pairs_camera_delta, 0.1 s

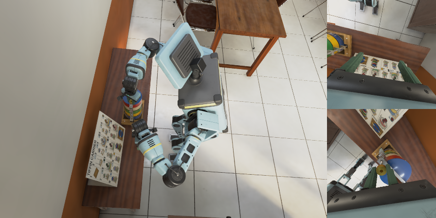R -206 -48 1451, -10 46 88, -84 -51 17, 25. L -145 190 1382, -9 46 88, -4 89 -46, 100. Base. Camera 1586, 10 -47 -88

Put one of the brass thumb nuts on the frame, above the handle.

R: position x=-2 y=+3 z=+4 grip=-8 | base forward=+0 left=+0 turn_left=+0.0
